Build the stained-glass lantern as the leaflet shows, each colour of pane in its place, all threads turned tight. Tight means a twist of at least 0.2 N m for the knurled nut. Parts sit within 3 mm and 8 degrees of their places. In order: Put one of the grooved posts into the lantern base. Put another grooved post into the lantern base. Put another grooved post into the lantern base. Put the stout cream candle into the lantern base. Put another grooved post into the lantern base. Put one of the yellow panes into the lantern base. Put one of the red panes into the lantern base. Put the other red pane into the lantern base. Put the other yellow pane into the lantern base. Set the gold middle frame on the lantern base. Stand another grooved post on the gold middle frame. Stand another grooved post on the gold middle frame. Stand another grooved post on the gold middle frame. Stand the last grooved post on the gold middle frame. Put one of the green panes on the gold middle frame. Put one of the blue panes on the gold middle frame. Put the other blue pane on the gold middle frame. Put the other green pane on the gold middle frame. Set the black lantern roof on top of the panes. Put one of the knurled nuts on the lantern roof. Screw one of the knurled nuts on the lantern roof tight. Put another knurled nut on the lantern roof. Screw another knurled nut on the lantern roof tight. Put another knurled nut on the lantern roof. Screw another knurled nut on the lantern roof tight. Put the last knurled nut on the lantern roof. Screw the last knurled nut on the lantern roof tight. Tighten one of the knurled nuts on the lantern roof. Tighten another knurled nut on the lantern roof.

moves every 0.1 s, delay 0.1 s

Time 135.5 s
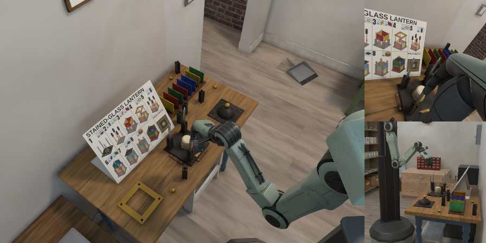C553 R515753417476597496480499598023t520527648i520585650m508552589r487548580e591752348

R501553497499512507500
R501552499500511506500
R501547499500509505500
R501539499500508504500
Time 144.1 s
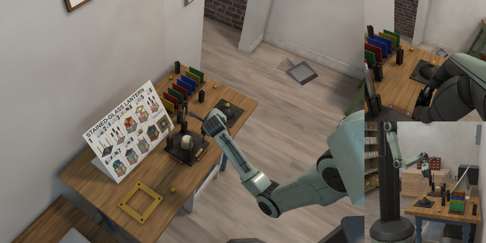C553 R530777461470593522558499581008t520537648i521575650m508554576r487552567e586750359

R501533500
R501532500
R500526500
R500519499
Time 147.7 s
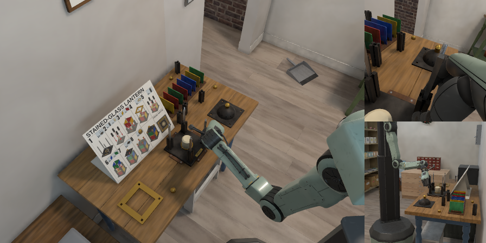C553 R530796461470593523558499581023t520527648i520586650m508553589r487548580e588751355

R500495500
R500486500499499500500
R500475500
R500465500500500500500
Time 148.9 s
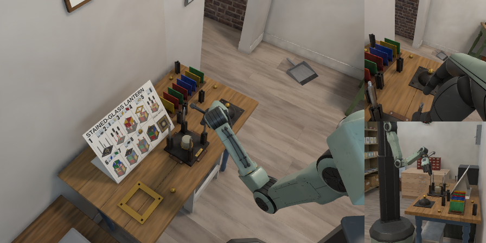C553 R530761461470593522558499582023t520527648i520586650m508553589r487548580e583749362

R500497501
hold
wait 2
Rt499495502i501507502m499500506
Rt499482502i502516502m498504526
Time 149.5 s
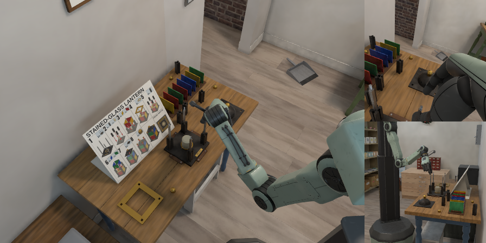C553 R530759461470593522558499582023t520527648i520586650m508553589r487548580e582748363

Rt500470501i505529501m497531551
Rt501469498i507526499m499559551
Rt501478497i508520497m501566529
Ri506510497m502535507
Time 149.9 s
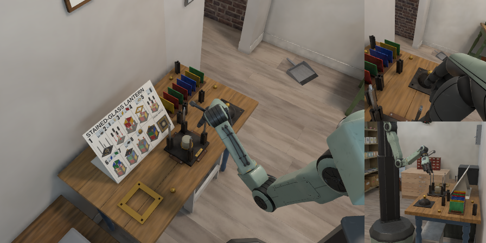C553 R530759461470593522558499582083t519497650i525615652m506583643r487548580e582748363

Rt500497499m502518499
hold
Rt499503501i501500500m500498500
R499499499t500507501i501497499m500490500
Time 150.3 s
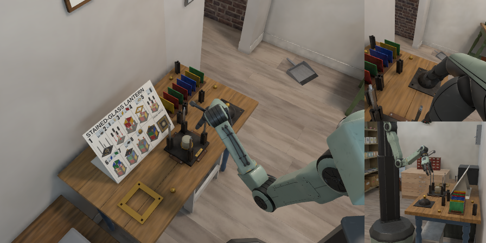C553 R530759461470593522558499582115t520487648i530621651m508624650r487548580e582748363

R498498498t500510501i500495499m500488500
R496497497500499500500t500510500i500492499m500489500
R495496496t500510500i500491500m500490500
R493494495500498500500t500510500i500490500m500490500
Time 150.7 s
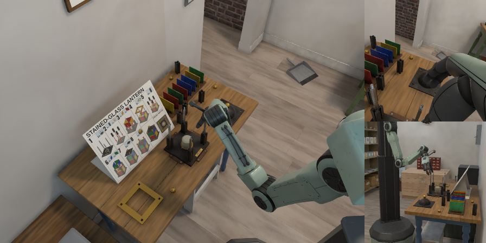C553 R529758460470593522557499582096t520498649i531614650m508611650r487548580e582748363

R491492494500497500500t500511500i500490500m500490500
R490491492500497500500t500511500i500490500m500489500
R489490491500497500500t500510500i500490500m500489500
R486489490500497500500t500510500i500489500m500489500
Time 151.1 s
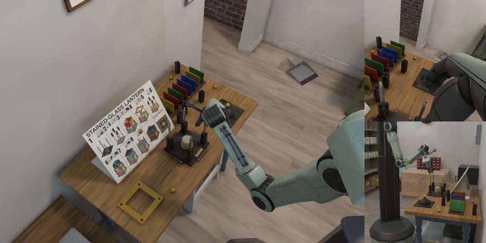C553 R526755458469593521554499584069t520511649i531601650m508598650r487548580e580748363

R485488489500496500500t500510500i500489500m500495500
R485487488499496500500t500509500i500495500m500495500
R485486488499496500500t500503500i500496500
R485486488500496500500t500503500
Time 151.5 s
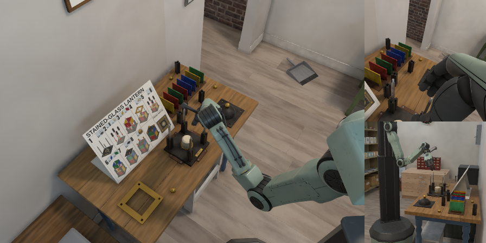C553 R519750452468593519550499587045t520524649i531588650m508588650r487548580e577747364

R484487488500496500500t500503499i500496499m500498499r500500499
R484487488500496500500t500501500i500499500m501500500r500500501
R485487489500496501500r500500501
R486488490499496501500m500501500
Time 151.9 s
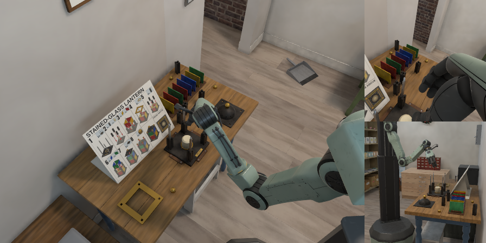C553 R512744447467593518544499590039t520527648i531585650m508585649r487548579e573746364

R488490491499496500500
R489491492500497500500t500501500r500500499
R490492492500497500500
R492493493
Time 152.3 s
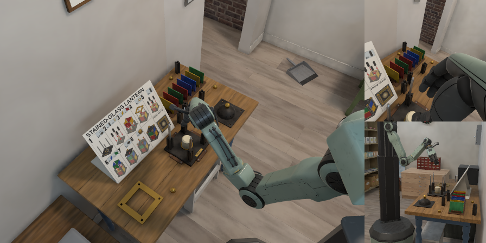C553 R506739443466593515539499592041t520526649i531586650m508586649r487548580e569744365

R493494495500498500500
R495495496
R496496497500499500500
R497497498
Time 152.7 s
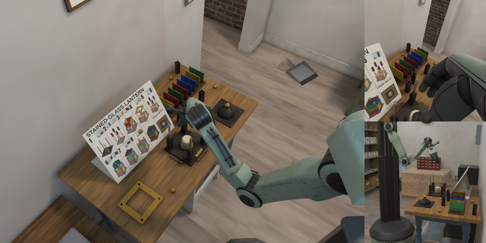C553 R503736440465593515537499593040t520527649i531586650m508586649r487548579e567743365

hold
hold
R500500500
B503500497
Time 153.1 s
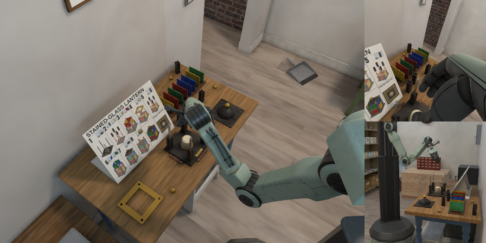C553 R502736440465593514536499593040t520527649i531586650m508586649r487548579e566743365

B510500491
R500500501 B520500482
R500501503499499500500 B529499472
R501501505 B537499463
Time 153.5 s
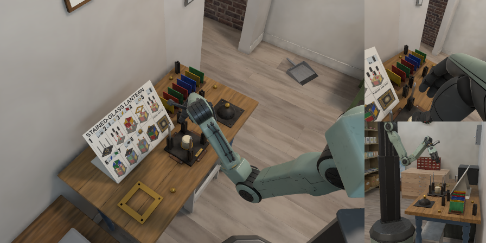C553 R506735448466593516539499592040t520527649i531585650m508586649r487548579e567743370

R502501504 B545498457
B551498452
B555497450
B557497447
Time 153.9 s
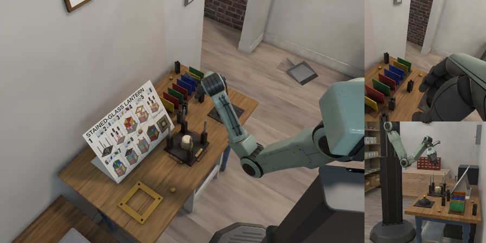C553 R525735482468593519551499586040t520527649i531585650m508586649r487548579e574743394

B558497447
B558497448
R501499499 B555497450
B550497454
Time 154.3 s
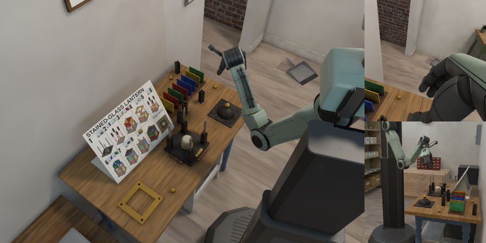C553 R554736519472593524565500576040t520527649i531585650m508586649r487548579e588743424

B545498460
B538498468
B529499475
B519499483
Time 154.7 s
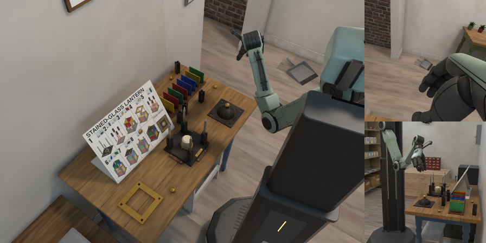C553 R579736542475593527573500568040t520527649i531585650m508586649r487548579e602743445

R498499497 B510499491
B505499501
B507500512
B514500523
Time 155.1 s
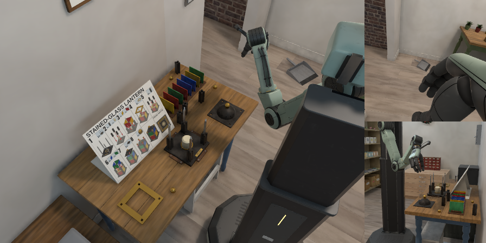C553 R583735546475593528574500567040t520527649i531585650m508586649r487548579e606743451

R500501503 B521500533
R500502504 B527501544
R499501502 B532501553
B536502557
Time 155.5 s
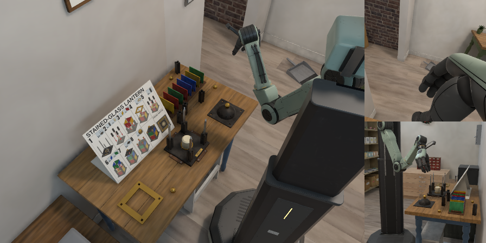C553 R570736551472593525566500575040t520527649i531585650m508586649r487548579e603743457

B538502561
B539502562
B539502561
B537502559
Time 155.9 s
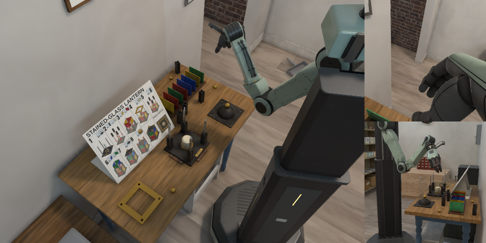C553 R547735556468593520552499585040t520527649i531585650m508586649r487548579e597743470

B533502553
B529501545
B523501535
B516501526
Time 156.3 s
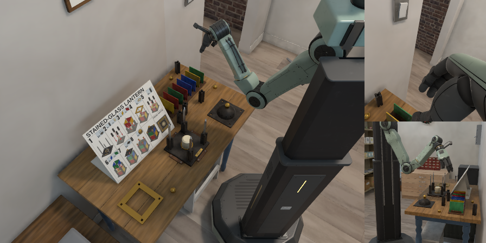C553 R528736557466593515539499592040t520527649i531585650m508586649r487548579e590743479

R501499499 B509500514
R502499499
hold
hold
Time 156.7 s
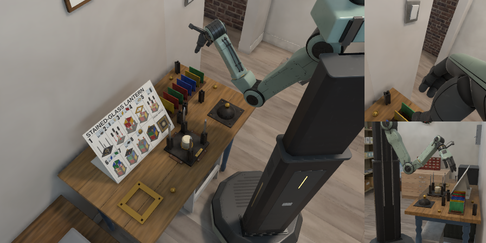C553 R523736556465593513535500594040t520527649i531585650m508586649r487548579e587743482

hold
hold
hold
hold
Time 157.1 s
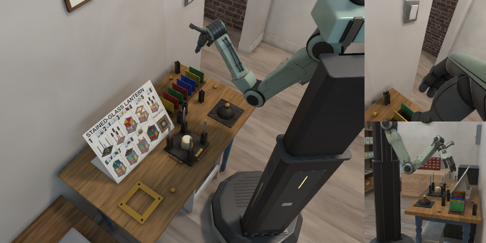C553 R523736556465593513535500594040t520527649i531585650m508586649r487548579e588743482

hold
R498502498500497499500t500504500i500496500m500498501
R496505497501493499500t500507500i500492500m500494501
R494508496502488498500t500510500i500490500m500491500
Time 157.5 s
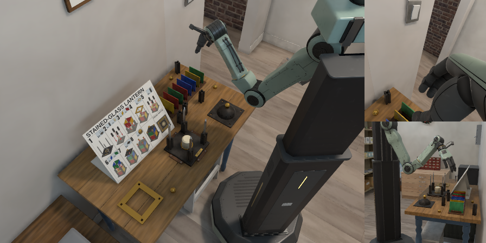C553 R523736555466593512532499595036t520529649i531583650m508585650r487548579e588743482

R492509494502484498500t500510500i500494500m500489500
R491510492502483498500t500504500i500494500m500494500
R490511492502482497500t500504500m500495500
R490512493502482497500t500503499i500496499m500498499
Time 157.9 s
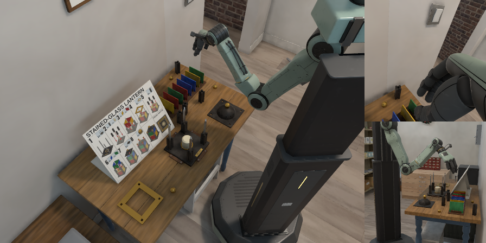C553 R519740552467594507508495600017t520538649i531574650m508574650r487548579e592745480

R490511493502483498500t500501500i500499500
R490511493502483498500t499501500m500499500
R491511493502482498500
R491511493502482498500
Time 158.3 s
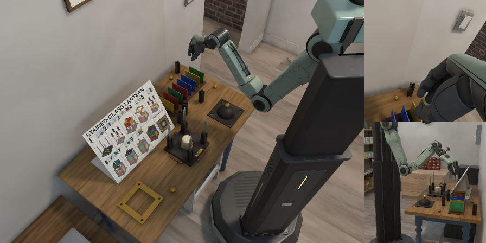C553 R515746549470595502480492598013t520540649i531572650m508572650r487548579e596747478

R490511492502483497500
R490511492502483497500
R490511493502483498500
R490511493502483498500
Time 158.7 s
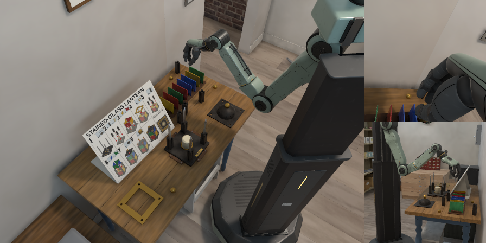C553 R510751545475597497454491588012t519541649i531572650m508572650r487548579e598747478

R490511493502482498500
R490510493502482498500
R490510492502483498500
R490511492502483497500
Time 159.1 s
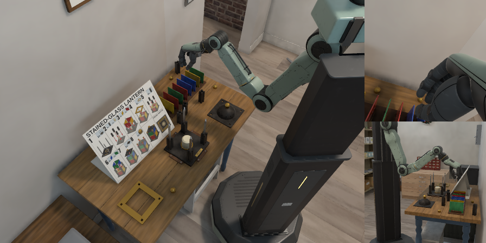C553 R506756542480598494432490572012t519541649i531572650m508572650r487548579e598747479

R490511492502483497500
R490510493502483498500
R490510493502482498500
R490511492502482499500
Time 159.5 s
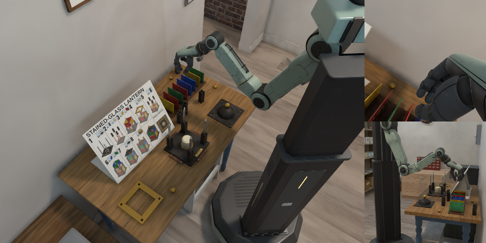C553 R502761538486599493414492551012t519541649i531572650m508572650r487548579e596746481

R490511492502483501500
R491511492503483503500
R491511492503483503500
R491511492503483502500
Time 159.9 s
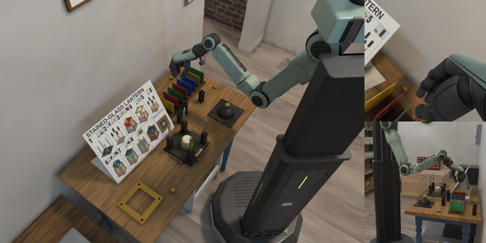C553 R497766535487599494404489525012t519541649i531572650m508572650r487548579e595745482

R490511492503483502500
R490511491503482502500
R491511492503482502500
R491511492503483502500
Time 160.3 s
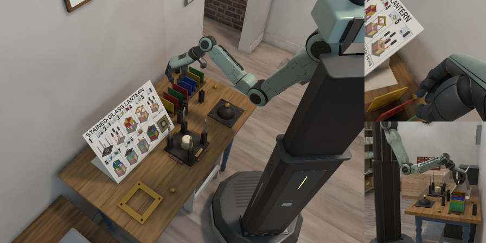C553 R493771531486599496401486498012t519541649i531572650m508572650r487548579e593744484

R491511492502483502500
R490511492502483502500
R490511492503483502500
R491511492503482502500
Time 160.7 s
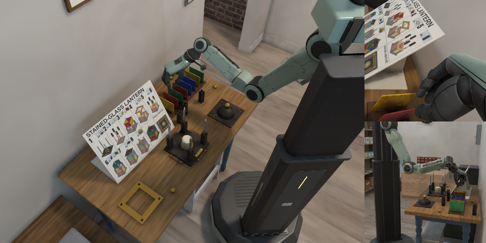C553 R488776527484599496406484471012t519541649i531572650m508572650r487548579e589741488

R491511492503483502500
R491510492503483502500
R491511492503483502500
R490511493503483502500
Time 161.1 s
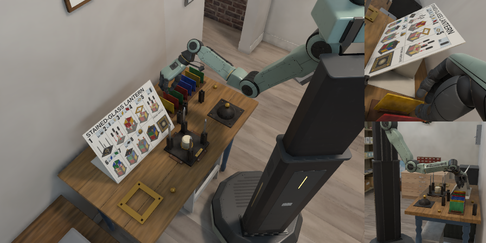C553 R484781524482598496418483446012t519541649i531572650m508572650r487548579e583737491

R490511492503482502500
R491510492503483502500
R492509493503485501500
R494507495502488501500
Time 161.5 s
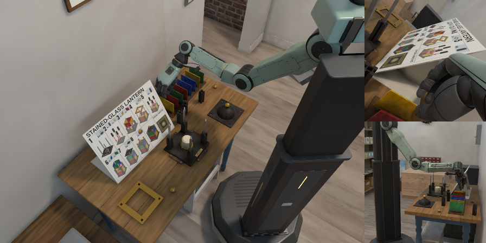C553 R480786520480598496435484425012t519541649i531572650m508572650r487548579e575731495

R496504496501492501500
hold
hold
hold
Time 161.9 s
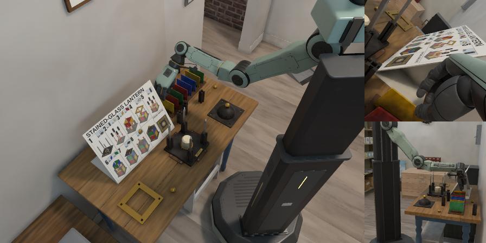C553 R478788519480598495444485419012t519541649i531572650m508572650r487548579e571727497

R503505499
R505510498
R506515496
R506518496
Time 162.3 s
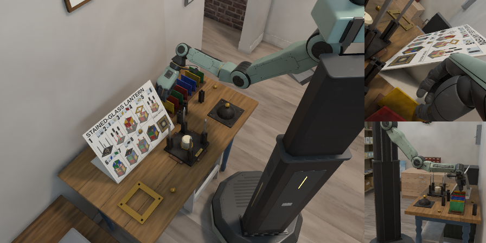C553 R480791518480598495443485419012t519541649i531572650m508572650r487548579e572728497

R504516498
R501510500
R500505500
hold
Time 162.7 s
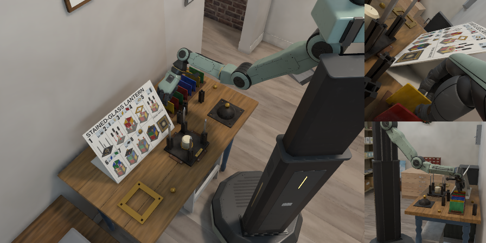C553 R481797517480598495443485419012t519541649i531572650m508572650r487548579e573729496

hold
Rt500502500i500497500m500498500
Rt500505500i500493500m500495500
Rt500505500m500495500
Rt500505500i500493499m500494500
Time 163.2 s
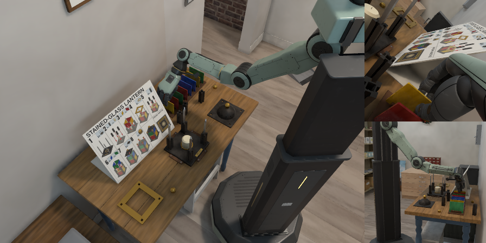C553 R481797517480598496443485419007t519543649i531569651m508569650r487548579e573729496

Rt500505500m500494500
Rt501504499i499497499m500499499
Rt501511496i498495498m500497497r500500498
Rt502518492i498491496m499493495r500500496
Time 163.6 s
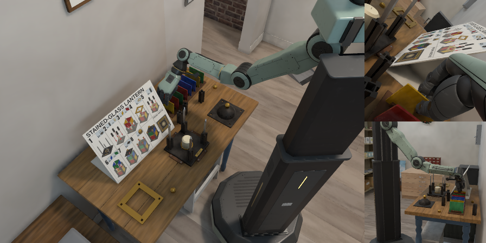C553 R481797517480598496443485419000t519546650i531564650m508565651r487548579e573729496

Rt502518492i498490496
R500499500t502518493i498490496m499491496r500500496
R500494500r500500497
R500488500r500500497
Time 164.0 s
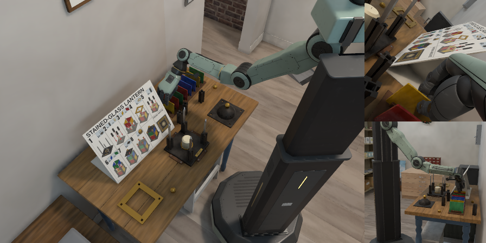C553 R481797517480598495443485419000t519547648i531564650m508565649r487548575e573729496

R501479499r500501497
R502471498501500499500
R504462496r500501497
R507456492
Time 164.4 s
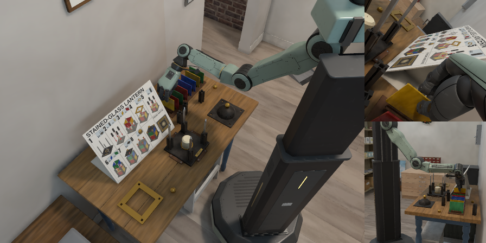C553 R481788517480598496443486419000t519547648i531563650m508564649r487549571e574731495

R513457486500500499500r500501498
R519462480501500499500
R524468475r500502499
R528473470500500499500
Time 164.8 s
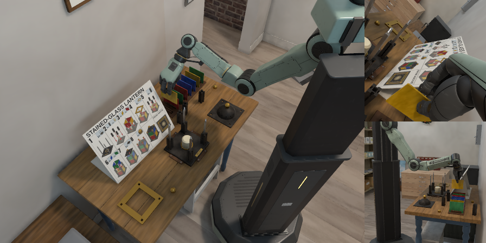C553 R487769511481598498443487419000t519547648i531563650m508564649r487550569e578736490

R530478467500500498500
R532481465
R532483465
R532484465500499498500
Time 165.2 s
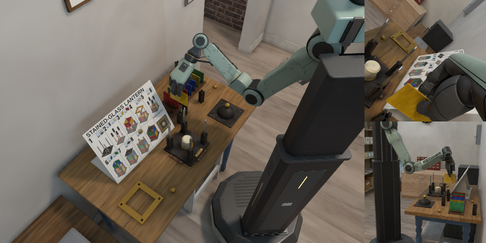C553 R500759497482598500442489419000t519547648i531563650m508564649r487552568e588743482

R533490465
R533498465500500498500
R528513469500500498500
R521527477500500498500
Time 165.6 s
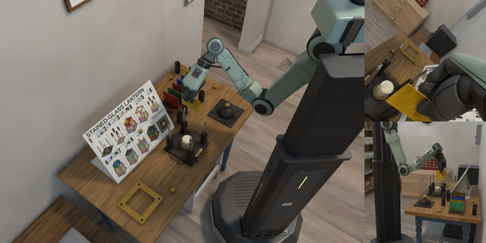C553 R515754482483599501442491419000t519547648i531563650m508564649r487552568e598749472

R513532487
R506530494500500499500
R501521498
R500512500
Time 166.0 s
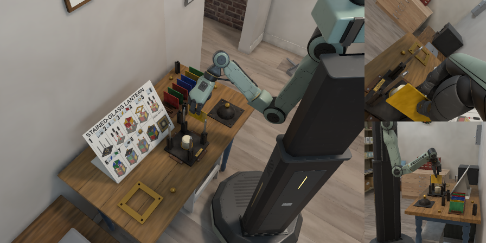C553 R521767475485599502442492419000t519547648i531563650m508564649r487552568e609752465

R501506500
hold
hold
hold
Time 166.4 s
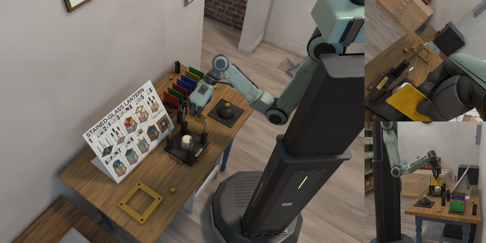C553 R521770475485599502442493419000t519547648i531563650m508564649r487552568e611752464

R499500499
R498500498500500501500
R497501496499500501500
R497501495499500501500
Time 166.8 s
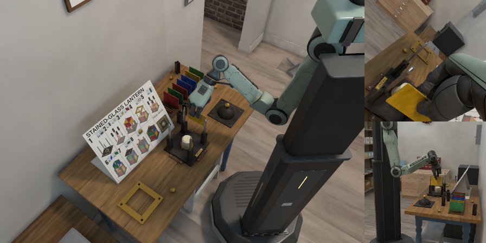C553 R521770475484599501442492419000t519547648i531563650m508564649r487552568e611752464

R497501496499500501500
R497501496498500501500
R497502496498500501500
R497502496499500502500
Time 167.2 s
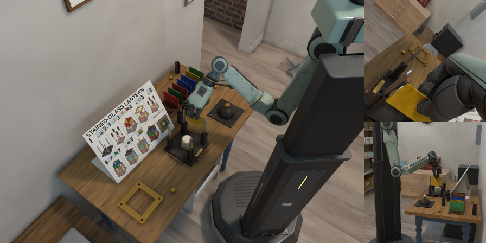C553 R519771473483599499442489419000t519547648i531563650m508564649r487552568e611752463

R497501496
R498501497499501501500
R499503498
R499505499
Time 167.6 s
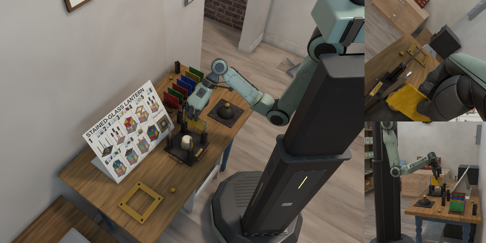C553 R518772471482598498441487420000t519547648i531563650m508564649r487552568e612752463

R499505499
R500505500
R501506500
hold
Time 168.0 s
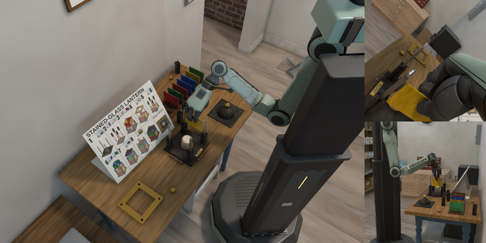C553 R518774471481598498441487420000t519547648i531563650m508564649r487552568e613752462

R499504501
R499500501
hold
R499501501
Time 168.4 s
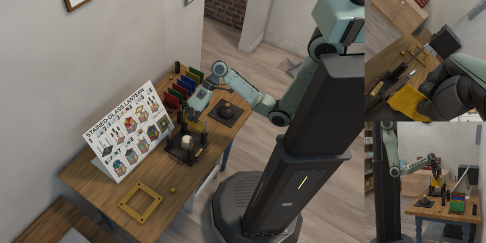C553 R518774470481598498441487420000t519547648i531563650m508564649r487552568e613753462

hold
hold
hold
R499497501
R499494501
